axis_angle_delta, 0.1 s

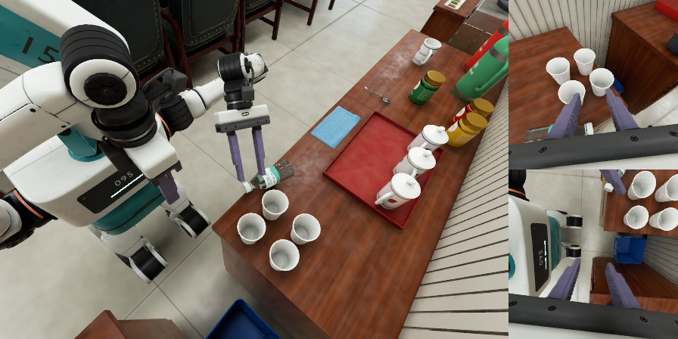R 309 31 1090, 0 0 -100, 100 -7 0, 50. L 375 227 975, 61 -38 -70, -41 -90 13, 49. Camera 555 -37 1513, -29 44 -85, 75 65 8

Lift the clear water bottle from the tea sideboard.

right position: 0.0 0.0 0.0; gripper: 4.9
left position: 0.0 1.5 -0.7; rotation: -0.10 0.62 0.77 16.2; gripper: 8.1
